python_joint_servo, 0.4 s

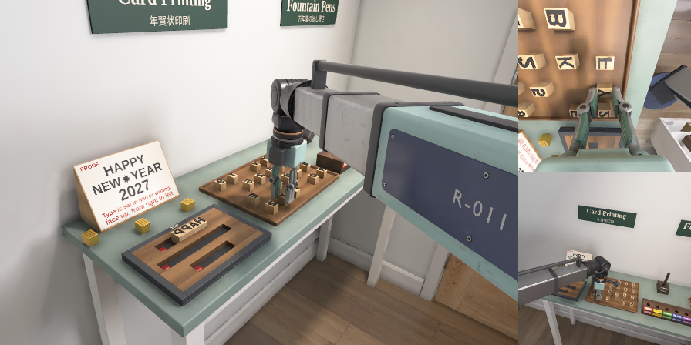R joints 82 84 116 116 0 -84 48, 142 -680 33, 0 0 -100, -76 65 0, 23. Torso joints 665. Base. Camera 294 6 434, -12 -89 -44, -99 11 5
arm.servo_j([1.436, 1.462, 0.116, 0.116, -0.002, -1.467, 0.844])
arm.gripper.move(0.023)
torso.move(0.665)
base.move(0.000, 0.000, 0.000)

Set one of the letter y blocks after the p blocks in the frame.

arm.servo_j([1.434, 1.480, 0.115, 0.115, -0.002, -1.484, 0.846])
arm.gripper.move(0.000)
